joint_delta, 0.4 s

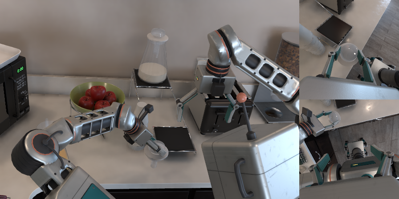R joints 165 -9 -100 50 -90 148 -174, 394 69 1318, 4 0 -100, 0 -100 0, 144. L joints -23 132 44 115 -52 44 140, 571 154 1058, 28 -61 -74, -91 -40 -2, 63. Torso joints 193. Camera -448 420 1943, 82 -17 -54, -13 -98 12

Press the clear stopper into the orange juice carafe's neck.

R511491489480493518488500 L459558440450620482403490 T547
